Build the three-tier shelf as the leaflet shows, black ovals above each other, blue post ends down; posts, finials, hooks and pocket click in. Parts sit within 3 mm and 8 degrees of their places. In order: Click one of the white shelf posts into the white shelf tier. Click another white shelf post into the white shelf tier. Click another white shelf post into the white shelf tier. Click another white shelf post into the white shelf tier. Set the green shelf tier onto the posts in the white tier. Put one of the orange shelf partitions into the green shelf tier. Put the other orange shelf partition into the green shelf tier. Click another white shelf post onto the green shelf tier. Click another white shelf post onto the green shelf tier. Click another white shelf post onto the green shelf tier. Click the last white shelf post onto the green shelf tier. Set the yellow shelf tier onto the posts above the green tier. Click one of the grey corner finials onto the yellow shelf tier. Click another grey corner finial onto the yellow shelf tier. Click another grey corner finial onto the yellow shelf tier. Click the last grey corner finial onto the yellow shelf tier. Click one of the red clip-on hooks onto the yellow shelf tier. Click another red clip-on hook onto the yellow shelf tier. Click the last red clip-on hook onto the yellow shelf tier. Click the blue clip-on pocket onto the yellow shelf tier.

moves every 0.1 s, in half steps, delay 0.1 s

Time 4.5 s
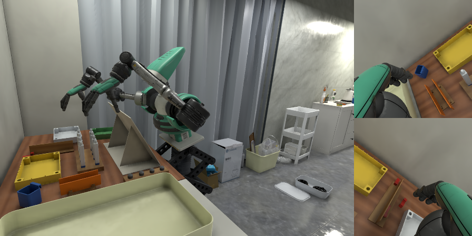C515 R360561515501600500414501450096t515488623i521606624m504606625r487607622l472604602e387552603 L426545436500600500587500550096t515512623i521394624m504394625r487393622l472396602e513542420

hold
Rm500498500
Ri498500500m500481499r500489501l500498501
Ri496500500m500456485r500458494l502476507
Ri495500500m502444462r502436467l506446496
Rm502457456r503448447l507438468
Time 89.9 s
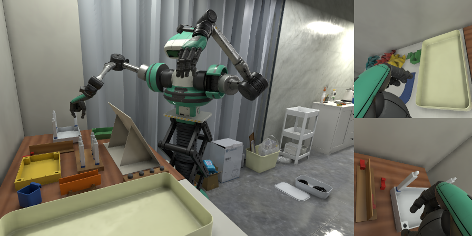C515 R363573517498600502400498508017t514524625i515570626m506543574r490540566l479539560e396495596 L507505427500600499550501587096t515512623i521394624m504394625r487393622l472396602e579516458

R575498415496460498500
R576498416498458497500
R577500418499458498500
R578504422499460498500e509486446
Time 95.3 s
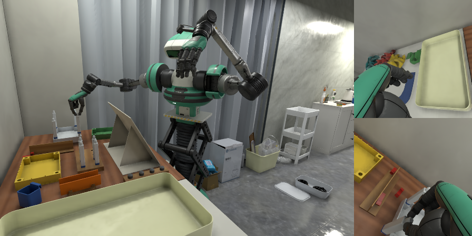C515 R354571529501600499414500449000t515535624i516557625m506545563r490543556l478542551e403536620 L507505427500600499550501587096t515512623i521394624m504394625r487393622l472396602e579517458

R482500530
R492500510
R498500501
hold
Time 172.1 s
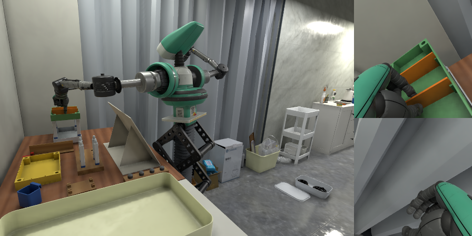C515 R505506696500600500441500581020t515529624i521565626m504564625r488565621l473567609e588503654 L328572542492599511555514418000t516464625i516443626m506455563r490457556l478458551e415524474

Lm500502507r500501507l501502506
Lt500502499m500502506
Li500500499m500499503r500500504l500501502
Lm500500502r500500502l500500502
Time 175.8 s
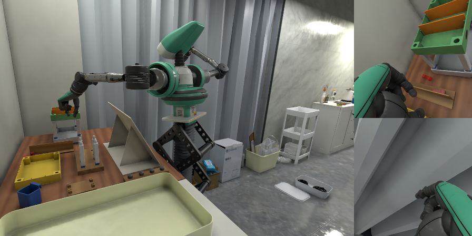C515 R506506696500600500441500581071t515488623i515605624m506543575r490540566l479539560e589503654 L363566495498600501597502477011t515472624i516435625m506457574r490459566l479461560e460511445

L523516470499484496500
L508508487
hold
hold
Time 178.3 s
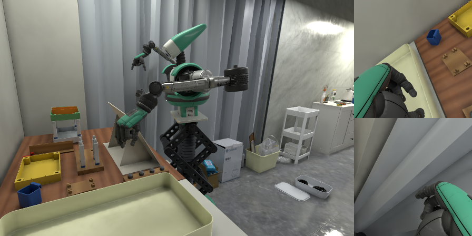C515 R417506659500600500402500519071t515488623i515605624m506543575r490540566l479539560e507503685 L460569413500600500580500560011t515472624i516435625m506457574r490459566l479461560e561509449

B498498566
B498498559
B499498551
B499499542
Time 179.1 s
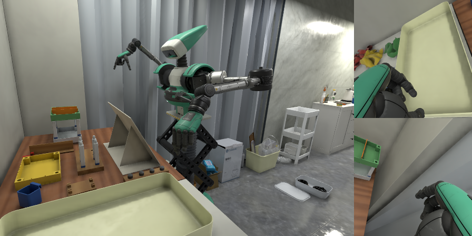C515 R395506629500600500401500490071t515488623i515605624m506543575r490540566l479539560e473503679 L505569406500600500560500580011t515472624i516435625m506457574r490459566l479461560e592509469

B500500508
B501499517
B501499528
B501499537
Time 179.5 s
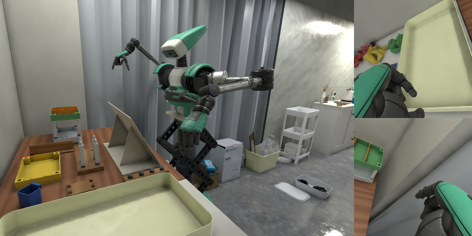C515 R393506627500600500401500488071t515488623i515605624m506543575r490540566l479539560e470503678 L509569406500600500558500581011t515472624i516435625m506457574r490459566l479461560e595509471

B502499546
B502498554
L500500500 B502498563
B503498570
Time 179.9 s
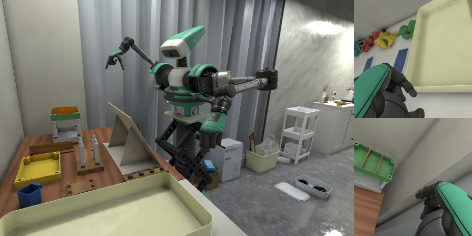C515 R385506610500600500403500475071t515488623i515605624m506543575r490540566l479539560e455503672 L529569406500600500547500588011t515472624i516435625m506457574r490459566l479461560e605509482

B504498575
B503498580
B503498584
B503497586
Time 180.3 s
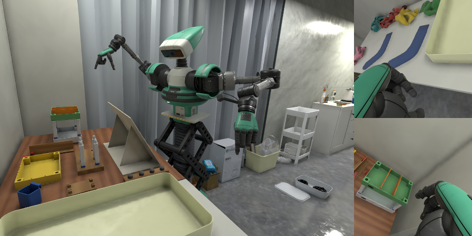C515 R377506583500600500411500455071t515488623i515605624m506543575r490540566l479539560e433503658 L559569413500600500528500596011t515472624i516435625m506457574r490459566l479461560e618509503

B503498587
B503498588
B504498587
B504497584
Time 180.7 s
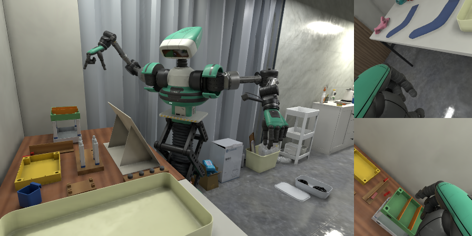C515 R375506549500600500424500435071t515488623i515605624m506543575r490540566l479539560e411503635 L593569429500600500503500600011t515472624i516435625m506457574r490459566l479461560e629509530

B503498580
B503498576
B503498570
B502498564
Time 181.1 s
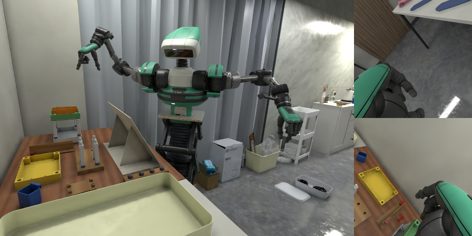C515 R379506521500600500439500421071t515488623i515605624m506543575r490540566l479539560e396503610 L617569448500600500483500599011t515472624i516435625m506457574r490459566l479461560e632509557

B502498556
B502498548
B502499539
B501500529
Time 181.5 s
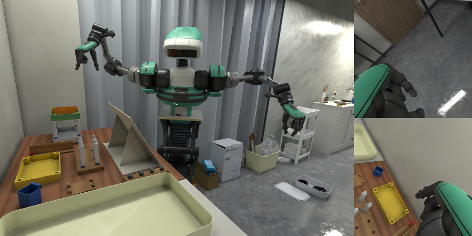C515 R388506497500600500455500411071t515488623i515605624m506543575r490540566l479539560e389503590 L636569469499600500465500594011t515472624i516435625m506457574r490459566l479461560e630509576

B501499519
B500499510
hold
hold
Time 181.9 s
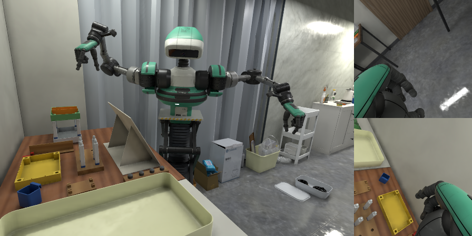C515 R392506489500600500460500408071t515488623i515605624m506543575r490540566l479539560e387503582 L642569477499600500459500591011t515472624i516435625m506457574r490459566l479461560e629509584

hold
hold
R497524490500504500500t500504501i500496501
R492550479500510500500t500509501i500491501
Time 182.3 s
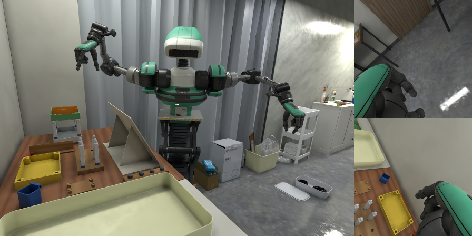C515 R392506489500600500461500408071t515488623i515605624m506543575r490540566l479539560e387503582 L642569477500600500459500591011t515472624i516435625m506457574r490459566l479461560e629509584

R490576471500516500500t500511501i500487501
R489590467500520500500t500513500i500486500
R491600467500522500500t500512500i500487500
R491600467500522500500t500512500i500487500
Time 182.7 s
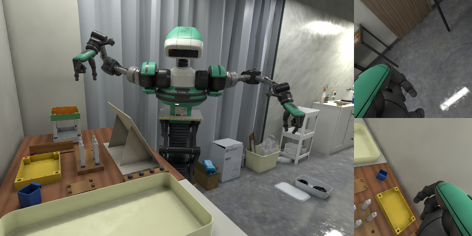C515 R391520484500600500452500412053t515500624i515592625m506543575r490540566l479539560e388502584 L641569477500600500459500591011t515472624i516435625m506457574r490459566l479461560e629509584

R491600467500524502500t500514500i500487500
R491602467500524502500t500512500i500487500e486500471
R493602466498526500500t500510500i500490500
R493600466498526500500t500509500i500496500
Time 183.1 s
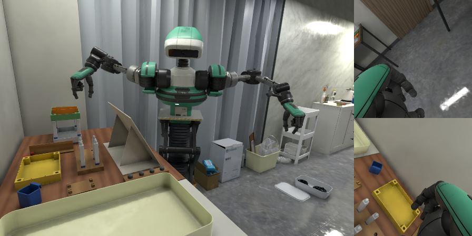C515 R389537478500600501440500420032t515513624i515577625m506543575r490540566l479539560e386501580 L642569477500600500459500591011t515472624i516435625m506457574r490459566l479461560e629509584

R493600466500528502500t500501500i500497500
R495602466500528502500t501515497i502483496m500500498r500501498l500500498
R497602464500530500500t500502500i500498500m500500499r500501500l501500500
R497596464500530500500t501512498i501491498m500500499r500500499l500500499
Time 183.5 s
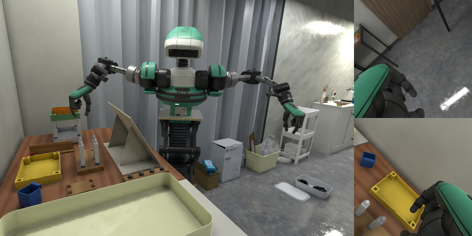C515 R388560471500600500424500434017t515523624i516567625m506543574r490540566l479539559e382503569 L642569477500600500459500591011t515472624i516435625m506457574r490459566l479461560e629509584

R500580472500526502500t500496501i499508502m500500501r500500501l500500501
R502560480500520502500
R503532490498512500500t499494501
R502512496
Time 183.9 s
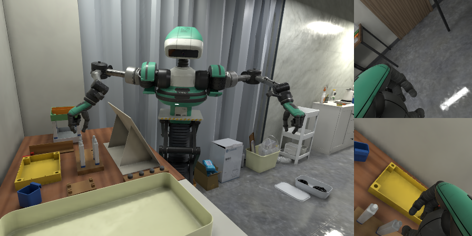C515 R387577465500600501414500449012t516527624i516567625m506543574r490540566l478539559e379510556 L641569477500600500459500591011t515472624i516435625m506457574r490459566l479461560e629509584

R500500500
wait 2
R500500500
hold
R500500498
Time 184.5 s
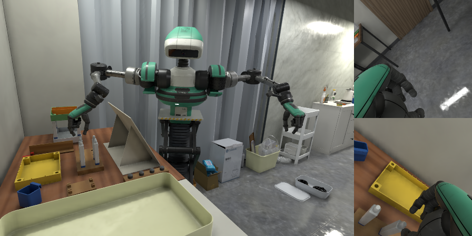C515 R388579464500600500413500451016t515525624i515569625m506543574r490540566l478539560e379511555 L642569477500600500459500591011t515472624i516435625m506457574r490459566l479461560e629509584

hold
hold
hold
R502510504502498502500
R504522506
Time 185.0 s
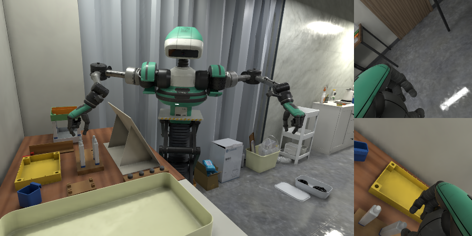C515 R388579464500600500413500451016t515525624i515569625m506543574r490540566l478539560e379511555 L641569477500600500459500591011t515472624i516435625m506457574r490459566l479461560e629509584

R504530506502498500500
R500528502
R498516500
R500506500
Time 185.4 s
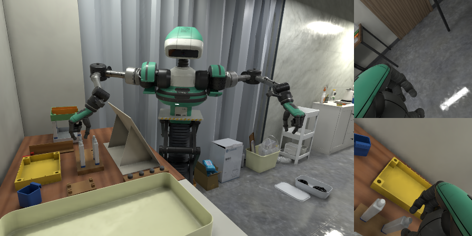C515 R388584465500600501413501450016t515525624i515569625m506543574r490540566l478539560e379512554 L642569477500600500459500591011t515472624i516435625m506457574r490459566l479461560e629509584

hold
Rt500503500i500498500
Rt500505500i500495500
Rt500505500
Rt500504500i500495500
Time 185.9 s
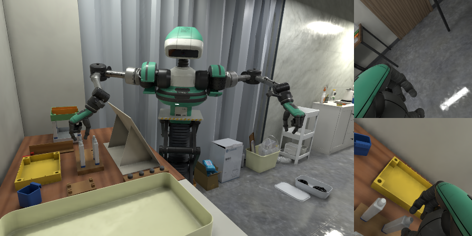C515 R388584465500600501413500450013t515527624i516567625m506543574r490540566l478539560e379512554 L642569477500600500459500591011t515472624i516435625m506457574r490459566l479461560e629509584

Rt500504500i500495500
Ri500495500
Rt500504500i500495500
Rt500504500i501495500
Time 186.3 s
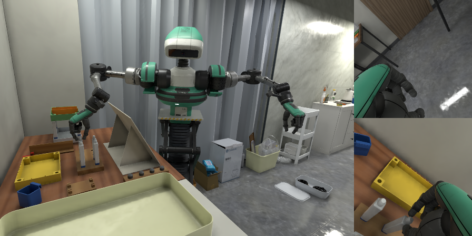C515 R388584465500600501413501450005t515532624i516561626m506543574r490540566l478539560e379512554 L642569477500600500459500591011t515472624i516435625m506457574r490459566l479461560e629509584

Rt500504500i501495500
Rt500501500i500498500
Rt500506498i500493497m500500499r500500499l501500499
Rt501511496i502488495m500500497r500500497l501500497
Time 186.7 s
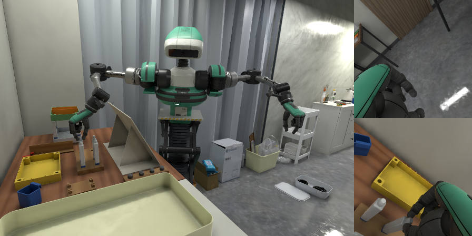C515 R388584465500600501413500450002t515534625i516558626m506543574r490540566l478539560e379512554 L642569477500600500459500591011t515472624i516435625m506457574r490459566l479461560e629509584

Rt501514495i502486494
Rm500500497r500500497
Rt501514495i502487495m500500497r500500497l500500498
Rm500500497l500500498
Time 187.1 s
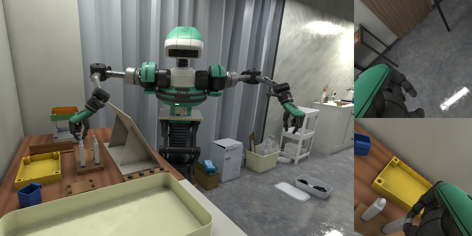C515 R388584465500600501413501450000t515535624i516556625m506544571r490540563l479539557e379512554 L641569477500600500459500591011t515472624i516435625m506457574r490459566l479461560e629509584

Rm500500497r500500497l501501498
Rm500500497r500500497l501501498
R500488500
R500466500t502514496m500500497r500501497l500500498
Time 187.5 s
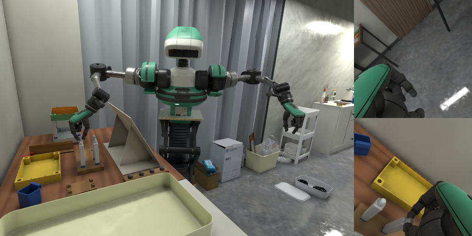C515 R388584465500600501413500450000t515535624i516556625m506544568r490540560l479540554e379512554 L642569477500600500459500591011t515472624i516435625m506457574r490459566l479461560e629509584

R496436502500508500500
R491412511500520500500m500500497l500500498
R482398521500530500500e501494516
R468398534500534500500m500501498r499501499l500501499e502492526
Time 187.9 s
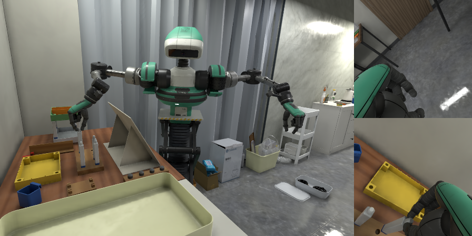C515 R387571466500600501410500457000t515535624i516556625m506544564r491541557l479540552e379510556 L642569477500600500459500591011t515472624i516435625m506457574r490459566l479461560e629509584

R456404549500536500500
R445414562500536500500
R437424569500536500500
R433432573502536500500
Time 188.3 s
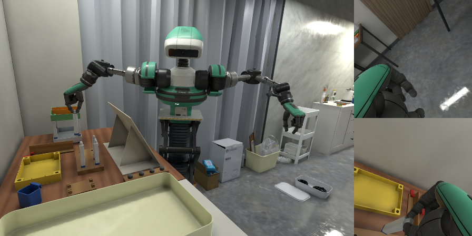C515 R379554475500600500403500478001t515535624i516556625m506545563r490542556l478541551e380507563 L641569477500600500459500591011t515472624i516435625m506457574r490459566l479461560e629509584

R432440577502534498500
R428446580500534500500
R426452584500534500500e522486553
R424458586502534500500e526478548
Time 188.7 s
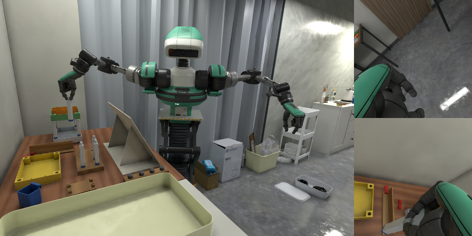C515 R365542490500600500400500502001t515535624i516556625m506545563r490542556l478541551e384501575 L641569477500600500459500591011t515472624i516435625m506457574r490459566l479461560e629509584

R424462586502534500500e530466546
R424466584500534502500
R424468586500534502500
R424474588500532500500
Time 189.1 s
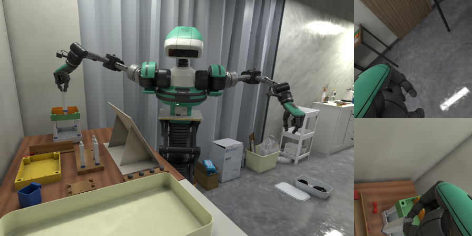C515 R348533509500600500404500528001t515535624i516556625m506545563r490542556l478541551e389496584 L642569477500600500459500591011t515472624i516435625m506457574r490459566l479461560e629509584

R422476588502532500500
R422478588502532500500e511494515
R422482588502532502500e507498510
R424484588500532502500e504498506
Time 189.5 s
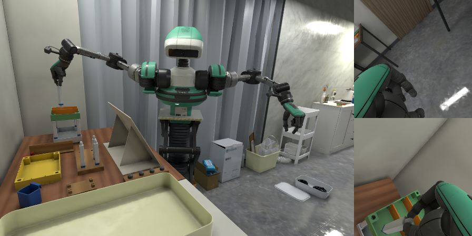C515 R332528527501600501413501549001t515535624i516556625m506545563r490542556l478541551e393494589 L642569477500600500459500591011t515472624i516435625m506457574r490459566l479461560e629509584

R422488588500532502500e502496500
R423490590500532502500e497496492
R423496590502532502500e493498486
R422502588502532502500e486502479
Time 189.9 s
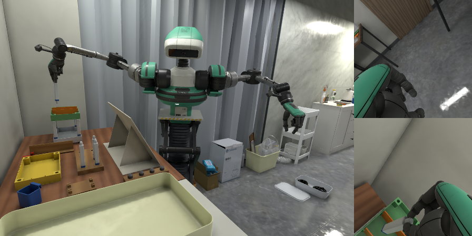C515 R316526545501600500426501567001t515535624i516556625m506545563r490542556l478541551e393493589 L642569477500600500459500591011t515472624i516435625m506457574r490459566l479461560e629509584

R424512586500530502500
R426526584500530502500
R439534569502526502500
R459542545502520502500
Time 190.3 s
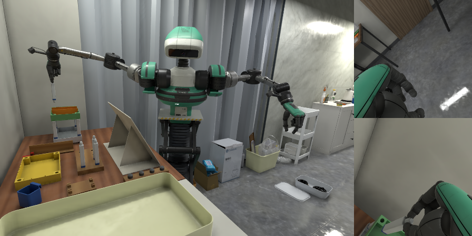C515 R301529562501600500442501581001t515535624i516556625m506545563r490542556l478541551e390494584 L642569477500600500459500591011t515472624i516435625m506457574r490459566l479461560e629509584

R480536522502514502500
hold
R498504498
hold
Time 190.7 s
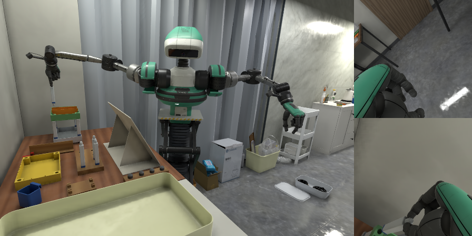C515 R297535566501600500449500586001t515535624i516556625m506545563r490542556l478541551e387497580 L641569477500600500459500591011t515472624i516435625m506457574r490459566l479461560e629509584

hold
hold
R500500500
R500502498500498500500
R498508494500496500500
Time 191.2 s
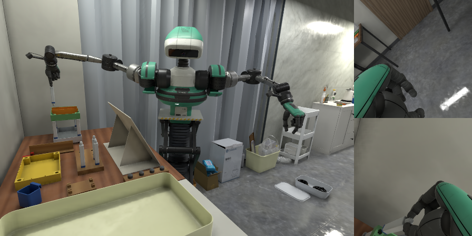C515 R297535566500600501449500586001t515535624i516556625m506545563r490542556l478541551e387497580 L641569477500600500459500591011t515472624i516435625m506457574r490459566l479461560e629509584

R497512492
R498516494
R500516498
R500516500
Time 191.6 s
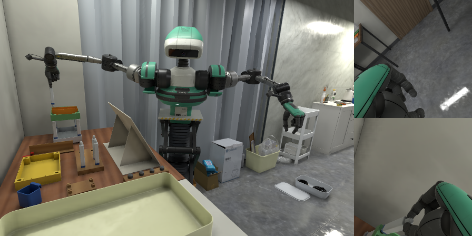C515 R297537565500600501447500585001t515535624i516556625m506545563r490542556l478541551e387497580 L642569477500600500459500591011t515472624i516435625m506457574r490459566l479461560e629509584

R500512500
R500506500
hold
hold
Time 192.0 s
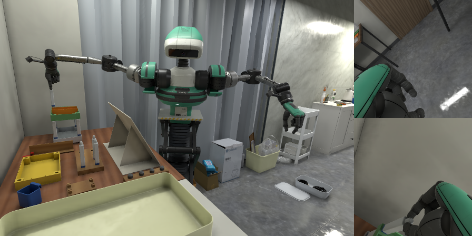C515 R297540565500600500447500585001t515535624i516556625m506545563r490542556l478541551e387498580 L641569477500600500459500591011t515472624i516435625m506457574r490459566l479461560e629509584

R500510500
R500520500e498514504
R500526500t502515495i502488496r500501499l500501500
R500528500498498498500
